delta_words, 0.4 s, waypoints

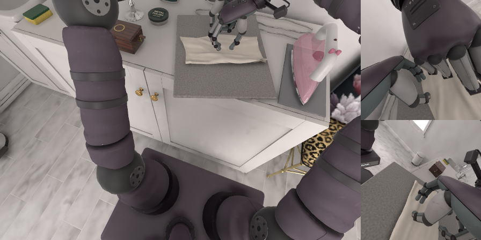R 155 419 503, -1 100 0, -100 -1 8, 28, tips 15 21 140, 24 63 141, 6 63 141, -9 33 70, -22 32 63. L 152 427 610, 2 100 1, -99 2 -11, 36, tips 15 -17 139, 23 -67 140, 6 -68 141, -9 -32 70, -22 -32 62. Camera 1357, 0 89 46, 100 0 0

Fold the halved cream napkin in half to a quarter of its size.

R down 50 away 2 ccw 2t500500500m500500500r500500500l499500499 L right 5 down 41 away 1 cw 6 close 1t500500500i501500500m500500500r500500500l500500500
